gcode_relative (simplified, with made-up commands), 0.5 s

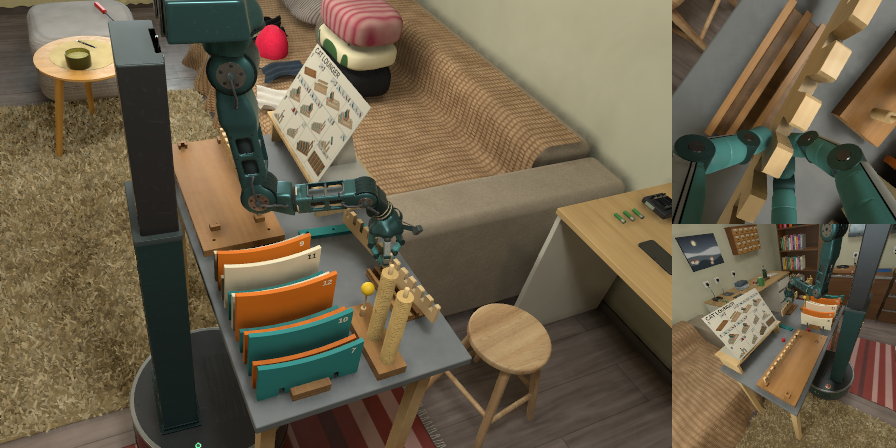R 471 -115 875, 5 -24 -97, -98 -21 0, 5, tips 0 -20 151, 5 3 152, -6 3 152. Base. Camera -171 -1108 2014, 32 68 -66, 93 -34 11

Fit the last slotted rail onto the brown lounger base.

G91 G1 X-29.6 Y96.3 Z59.5 A-1.5 B0.6 C12.7 S13.2
